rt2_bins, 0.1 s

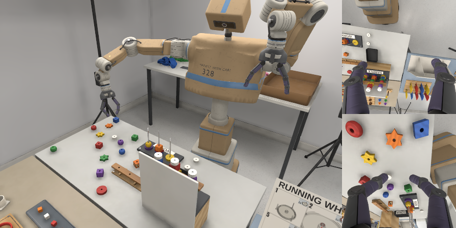R 303 -594 912, 16 30 -94, -89 46 0, 42, tips 0 -30 146, 0 29 146. L 376 249 1284, 3 0 -100, -1 100 0, 126, tips 0 75 146, 0 -74 147. Base. Camera 1281 289 1630, -78 -38 -49, -44 90 1

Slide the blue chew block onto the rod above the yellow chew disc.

0 117 121 122 128 128 142 168 128 128 128 128 128 128 128 128 128 128 128 128 0 128 128 128 128 128 128 128 128 128
